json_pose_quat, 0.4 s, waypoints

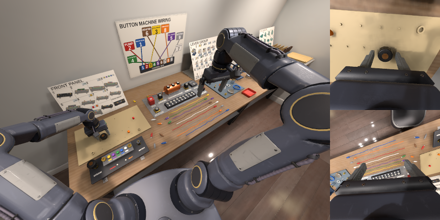R 381 -366 355, 0 0 -100, 0 100 0, 110. L 507 258 41, 0 0 -100, -24 97 0, 60. Base. Camera 47 -24 704, 62 -20 -76, -31 -95 0
{"right": {"position": [0.381, -0.366, 0.355], "rotation": [0.001, 0.000, -1.000, -0.001], "gripper": 0.110}, "left": {"position": [0.507, 0.258, 0.041], "rotation": [0.001, -0.119, 0.993, 0.000], "gripper": 0.060}, "base": [0.000, 0.000, 0.000]}

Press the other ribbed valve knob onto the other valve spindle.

{"left": {"position": [0.507, 0.258, 0.035], "gripper": 0.020}}
